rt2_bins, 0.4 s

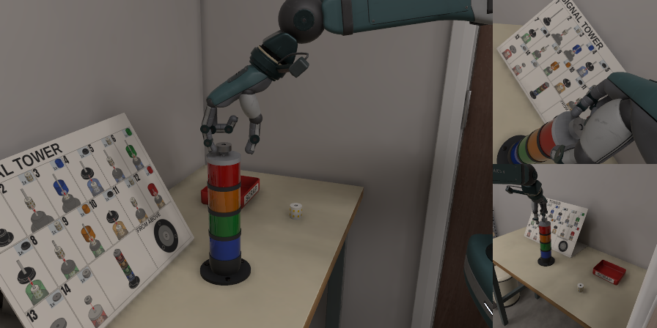R 598 56 253, 0 0 -100, 100 8 0, 30, tips 15 16 124, 16 78 125, 6 44 75. Camera 483 840 506, 11 -93 -34, -99 -11 0

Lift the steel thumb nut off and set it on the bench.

0 136 116 129 127 128 122 178 128 128 128 128 129 128 128 128 128
